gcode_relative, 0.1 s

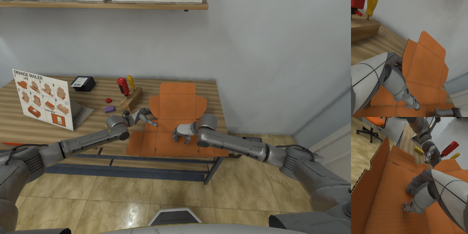R 524 -56 820, 2 3 -100, 44 90 3, 34, tips 14 26 135, 25 75 136, 7 76 136, -11 76 131. L 656 82 881, -6 -94 -34, -99 0 17, 104, tips 9 10 133, 25 -113 135, 7 -113 135, -11 -113 131. Base. Head -3 50. Camera 129 -2 1505, 64 -3 -77, -5 -100 0

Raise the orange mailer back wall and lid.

T1 G91 G1 X0.0 Y0.0 Z0.0 A0.0 B0.0 C0.0 S33.2
T2 G91 G1 X-7.3 Y0.1 Z-0.2 A1.4 B-3.4 C-0.4 S103.7
